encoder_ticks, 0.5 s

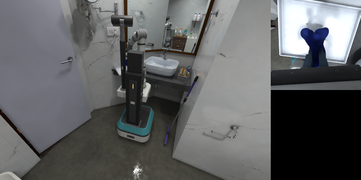R joints -39 -1 123 1 53 -13, 356 246 883, 7 7 -100, 79 -62 1, 13. Torso joints 299. Base. Camera -1083 -277 1434, 80 23 -56, 30 -95 3
1601,2035,3449,2056,2646,1900,13,299,0,0,2048

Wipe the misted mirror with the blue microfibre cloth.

1652,1900,3369,2100,2677,1863,7,299,0,0,2048
